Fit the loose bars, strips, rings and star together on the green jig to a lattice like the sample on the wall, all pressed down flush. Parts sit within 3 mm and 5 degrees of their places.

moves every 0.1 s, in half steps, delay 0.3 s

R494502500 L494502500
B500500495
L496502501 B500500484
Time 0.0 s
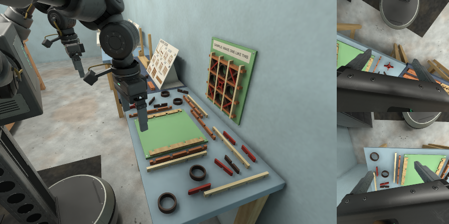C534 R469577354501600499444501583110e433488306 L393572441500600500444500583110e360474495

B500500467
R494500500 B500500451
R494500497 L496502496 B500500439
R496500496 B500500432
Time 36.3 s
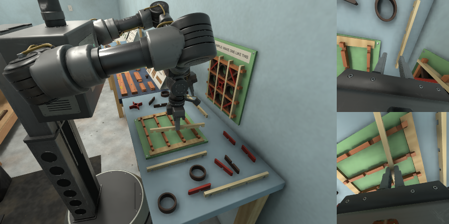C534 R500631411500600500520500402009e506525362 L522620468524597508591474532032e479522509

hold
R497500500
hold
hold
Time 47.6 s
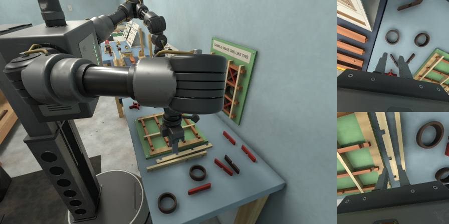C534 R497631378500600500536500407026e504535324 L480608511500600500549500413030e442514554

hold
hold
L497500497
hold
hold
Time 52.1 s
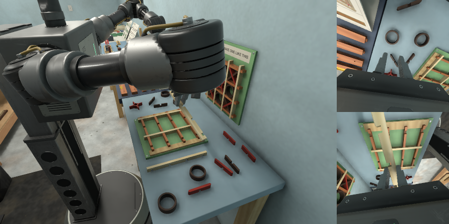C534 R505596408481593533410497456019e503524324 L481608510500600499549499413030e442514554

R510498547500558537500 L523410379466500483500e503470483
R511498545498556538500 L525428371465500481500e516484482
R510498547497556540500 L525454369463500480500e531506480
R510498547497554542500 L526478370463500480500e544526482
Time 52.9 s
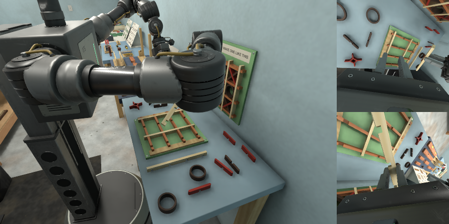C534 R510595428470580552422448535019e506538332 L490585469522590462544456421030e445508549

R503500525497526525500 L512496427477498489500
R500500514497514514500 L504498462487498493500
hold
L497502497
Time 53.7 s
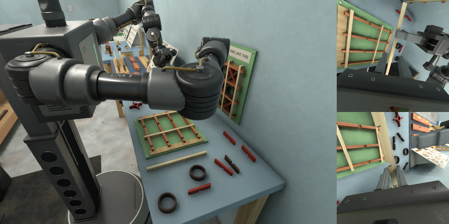C534 R513594438465571561465430562019e508546338 L497583440535571438535429439030e459518541

R496500499 L499502501
hold
hold
hold
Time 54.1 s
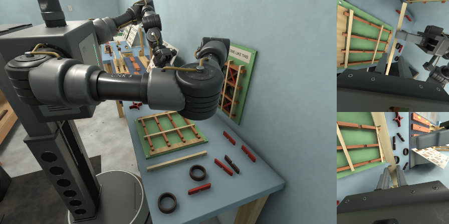C534 R513594438465571561465430562019e508546338 L497584439535571438535429439030e459518541

L503516486
L509532472499500499500
L513540465
R497502497501500501500 L514538466
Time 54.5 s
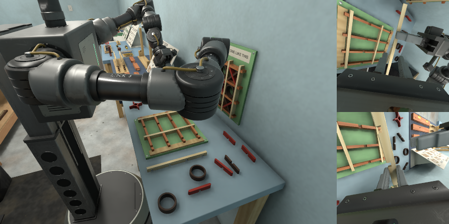C534 R513594438465571561465430562019e508546338 L497584439535571438535429439030e459518541

L511530472
L507524479
L503514486
L500510492
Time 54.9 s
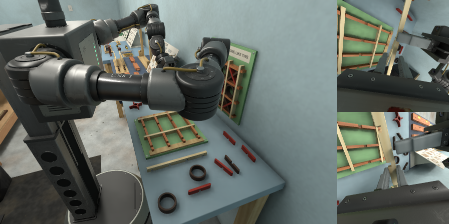C534 R513594438465571561465429562019e508546338 L500592433535570438535429439030e465524536

hold
hold
L497500500500500500470
hold
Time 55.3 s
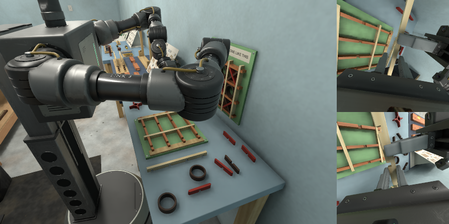C534 R513594438465571562465429562019e507546338 L502594430535570438535429439030e468527533

hold
hold
hold
L496502499
hold
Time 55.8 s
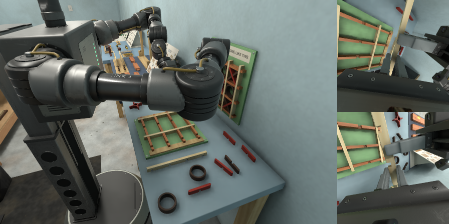C534 R513594438465571562465429562019e507547338 L502594430535570438535428439010e468527533

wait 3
R497500500500500500510
R497500500500500500507
hold
hold
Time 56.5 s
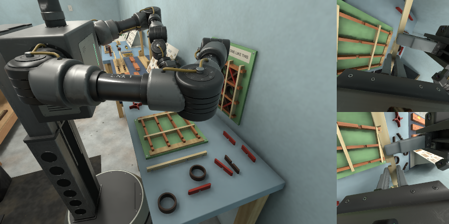C534 R513594438465571562465429562019e507547338 L502594430535570438534429439009e468527533

R497496494
R501488487
R509476477
R513464468
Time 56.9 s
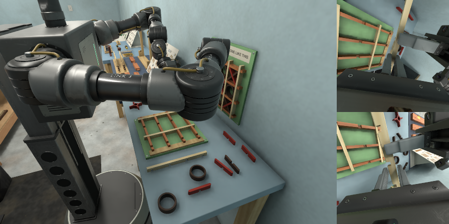C534 R513594438465571562465429562026e507546338 L502594430535570438535429439009e468527533

R517456461
R519452456
R516462465
R506482483
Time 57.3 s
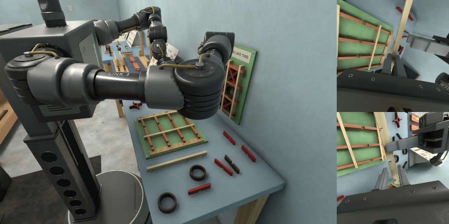C534 R516588433465571562465429562026e507543335 L502594430535570438535429439009e468527533

hold
hold
hold
hold
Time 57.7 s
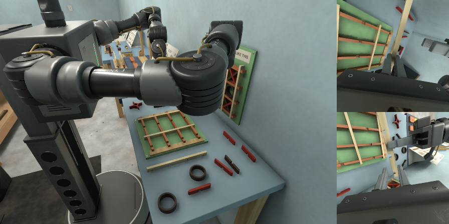C534 R519582427465571562465429561026e506538331 L502594430535570438535429439009e468527533

R494504494500496494500 L496504499503500500500
R493508490501490490506 L494510500504502501500
R489516483502482482500e500486500 L490518499510502504500e511492480
R487524476503472472500 L487528499516502504500e519486465
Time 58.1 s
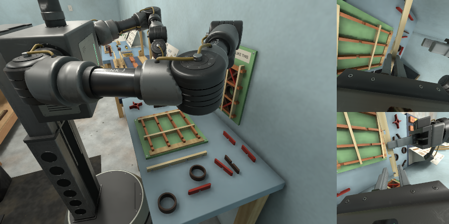C534 R519582427465571561465429561026e506538331 L502594430535570438535429439009e468527533

R485528465506462463500 L486534497520504506500
R483534457505454459500 L483540497523504509500
R482538456505448456500 L482544498525504509500
R482538459503448458500 L480544500525504509500
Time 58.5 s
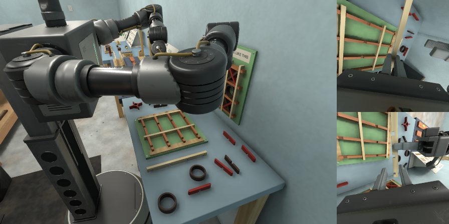C534 R518585423467575558445435553032e506536328 L500599430532576443536435433009e470525529

R480538457502446459500 L480544500525506511500
R482536456502446459500 L480544497525506511500
R482536456502444462500 L480542497524504510500
R482538456500444463500e496484496 L480542497524504510500
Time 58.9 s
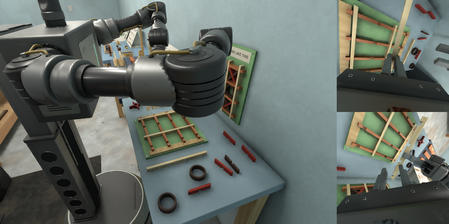C534 R515593414472582549413456524032e504534323 L497607430525587456537450422009e476522518

R482538456499442465500e497486500 L480542500524506510500
R483536457497440466500 L479542501524506510500
R483536457497440469500 L480542500524506510500
R482536456496438470500 L480544500524506513500e513512434
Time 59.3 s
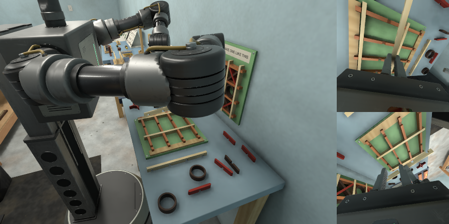C534 R512601405478589540403482485032e502531319 L494617430516595472538468413009e480521505

R482536456495440472500 L482540498523506511500e510514436
R482536456495438472500 L483538500523506511500
R483536457495438475500 L484532501520504509500
R483536457493436476500 L487522501514502506500
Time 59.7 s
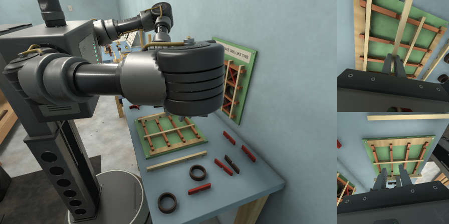C534 R509608396483594530417503444032e501529317 L490625430506599488535486407009e484523491

R482536456490436479500 L492512500
R482536456490436482500e503498509
R483536457489436483500
R483534457489436483500
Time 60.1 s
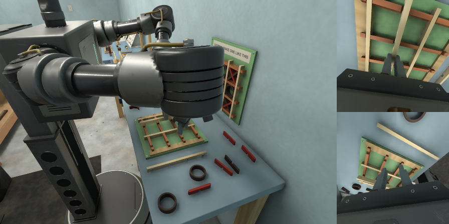C534 R506616387489598519452512413032e501529315 L488631430500600500533500406009e485526480

R483534457487434484500
R485534456487436487500
R486528466489450491500
R487520476492464494500
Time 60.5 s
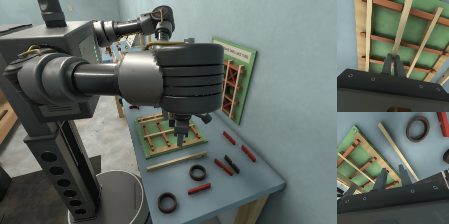C534 R503623377495600508498508400032e501529315 L487631430500600500533500406009e485526480

R493510487496480496500
R496504496
R497500500500500500500
hold
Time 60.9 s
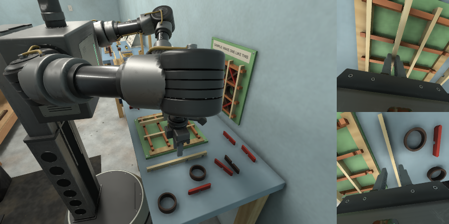C534 R501628371500600500531500405032e501531316 L488631430500600500533500406009e485526480

hold
hold
hold
hold
R497502503 L494500500
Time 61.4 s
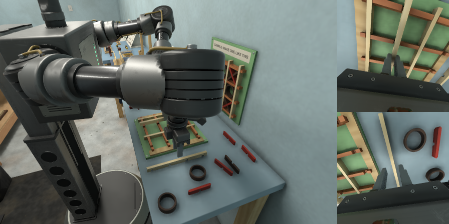C534 R501628371500600500532500405032e501531316 L487631430500600500533500406009e485526480

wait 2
R497500500
hold
R496510499500500500492 L499504499
R496528499 L500510500
R496542499 L500516500
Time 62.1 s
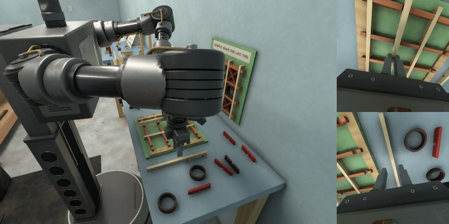C534 R501628371500600500532500405032e501532316 L487631430500600500533500406009e485526480

R496546499 L500518500
R496540499e506528509 L497518500
R497530500 L497518500
R497522500 L497520500
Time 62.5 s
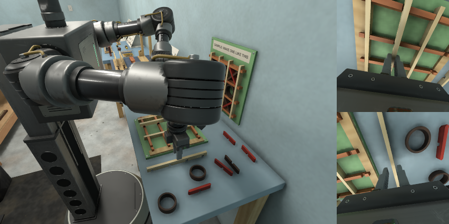C534 R501634371500600500532500405024e502535317 L488633430500600500533500406009e485528480

R497516500 L497520500
R497508500500500500476 L496520499
L496520499
hold
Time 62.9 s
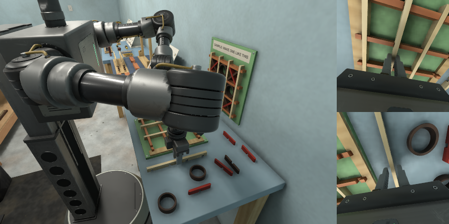C534 R501640371500600500532500405024e503540318 L488637430500600500533500406009e486531479

R497502500 L497506500
L497504500
hold
hold
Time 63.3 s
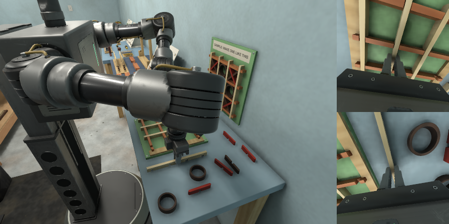C534 R500640371500600500532500405010e503541318 L488639430500600500533499406009e486533479

L497502500
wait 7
R497484500 L497502500500500500511
R497466500
R499456501
R499456501
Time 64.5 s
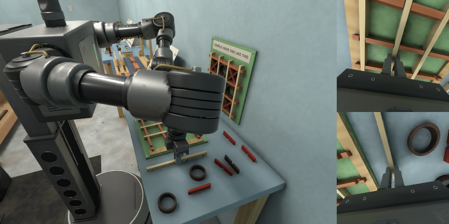C534 R501640371500600500532500405009e503541318 L488639430500600500533499406009e486533479

R497466503 L497498500
R496478504 L497492500
R497490517 L497476500
R496498530 L497466500
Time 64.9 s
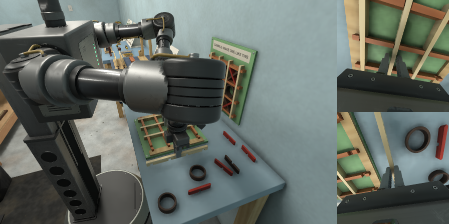C534 R501631371500600500532500405009e502535317 L488639430500600500533499406020e486533479

R494502540 L496472504
R494502542 L494484517
R495502544500498500500 L490494541501502501500
R494502545 L487496566501504501500
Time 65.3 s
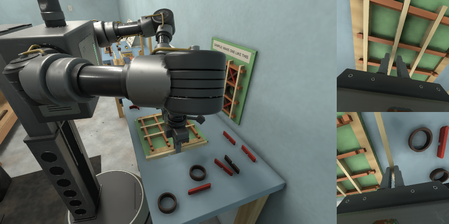C534 R500629375500600500532500405009e503533320 L488634430501600499533499406020e486529480

R495500547e512500547 L482498590500506500500
R495500547e510498552 L481496606500506500500
R494500545 L479498610500506500500
R494502542 L478500609500506500500e471494602
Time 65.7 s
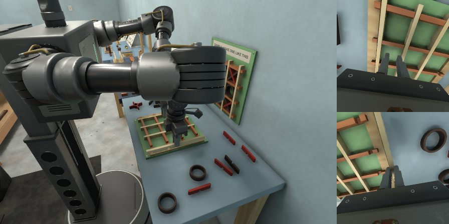C534 R500630384499600500533500406009e505533329 L486632440500600500532500405020e485527487

R494500534 L480500607500506500500e464494603
R496502524 L481502603500506500500e458508603
R496502513 L482502585e458524597
L487502561501502501500e468522568
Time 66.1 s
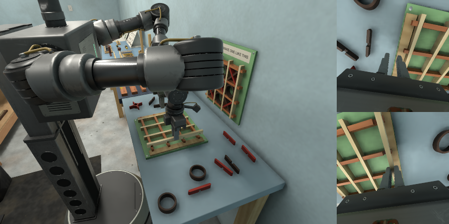C534 R499629393500600500533500406009e507532339 L482631463500600499527499404020e480524508

L491502531
hold
L499500496501500499500
hold
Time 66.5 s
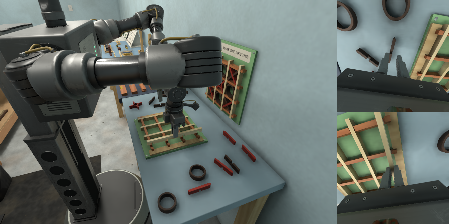C534 R499630396500600500533500406009e507533342 L479632479500600499525500403020e471526527

hold
R496506501 L496516501
R496512499500498500500 L497532500
R496516499 L499540499
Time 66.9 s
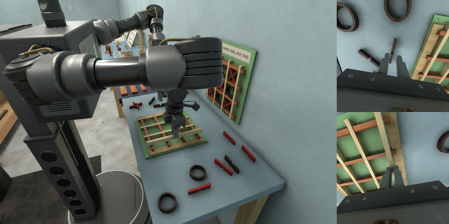C534 R499630396500600500533500406009e507533342 L479631479500600500524500403020e471527528

R496518499 L499536499
R496520499 L497530500
R497518500 L496524501e500532506
R497518500 L494516500e499532507
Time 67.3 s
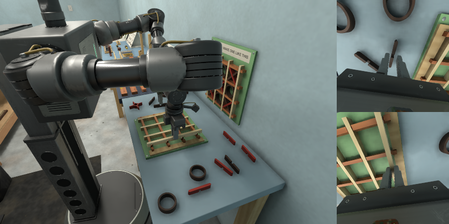C534 R499632396499600500534500406009e508534342 L479637479500600500524500403020e472531528

R497520500 L497510500500500500480e497526508
R497520500 L499504499
R497518500
R497508500
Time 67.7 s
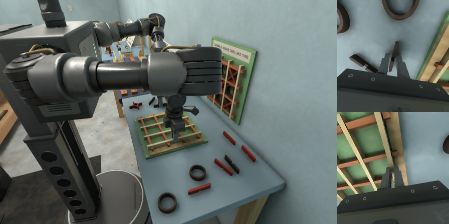C534 R499636396499600500534500406009e508537343 L479641479500600500524500403020e472537529

R497504500
R497502500
hold
hold
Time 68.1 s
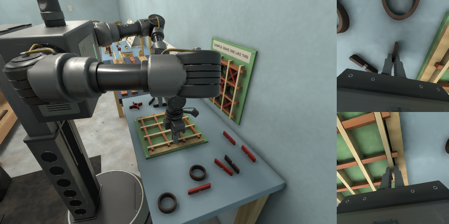C534 R499637396499600500534500406009e508539343 L479642479500600500524500403008e472538529

R497502500499500499511 L497482500
L499464499
R497500500 L499450496500502500500
R497500500501500499500 L494450491500504500500
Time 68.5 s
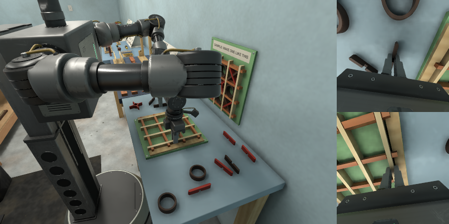C534 R499637396499600500534500406009e508539343 L479642479500600500524500403007e472538529

R497496500 L492466477500510500500
R496492499 L486488460500516500500
R499480499 L485500448501522501500
R499472499 L483502440500524500500
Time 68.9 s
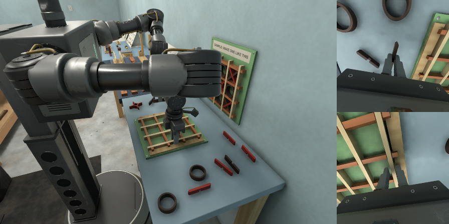C534 R499637396500600500534500406020e508539343 L479632478500600500523499403007e471531530

R499478493 L481502438500526500500
R500490483500500500503 L481502438500526500500e527502437
R510498453 L482500439500526500500
R517498421 L483500438500526500500
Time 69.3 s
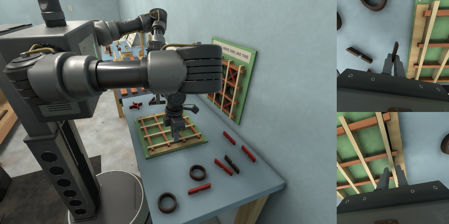C534 R499633396500600500534500406020e508536343 L476631467500600500507500400007e476530520

R526498393500502500500 L482502436500526500500
R529498381e467494384 L482502436500526500500
R531498374e458494387 L481502438499526499500
R529498376e453500395 L479500439499524499500
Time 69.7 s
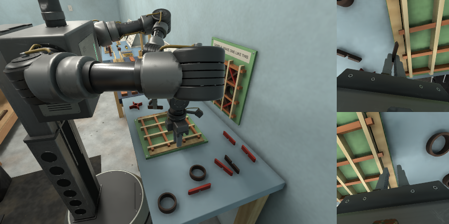C534 R502632384500600500534500406023e506535333 L473631454500600500488500401007e482530506

R530500377e450502404 L481500440500524500500
R530502380500502500500e450502418 L482502442500524500500
R523502401 L486502452500520500500
R516502431 L487502467500514500500
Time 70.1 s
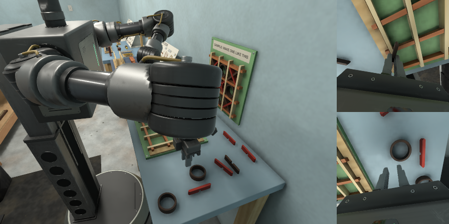C534 R509631358500600500533500406023e498533307 L470631441500600500470500405007e485531492

R507500465 L492500483500508500500
hold
R499500501
hold
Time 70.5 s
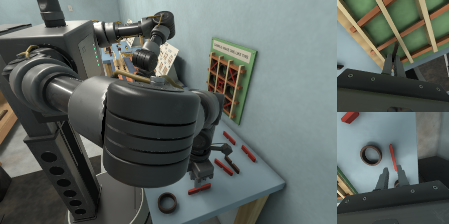C534 R515631339500600501533501405023e487533291 L467631432500600500457500410007e486531480

L497502500
R499510501 L497508500
R499522501 L497514503
R499532501 L497516503
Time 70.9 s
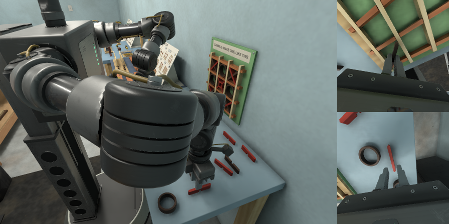C534 R515631339500600500533500405023e487533291 L467631432500600500457500410007e486531480

R497534500 L497518500
R497530500 L496518499
R497524500 L497520500
R497514500 L497520500
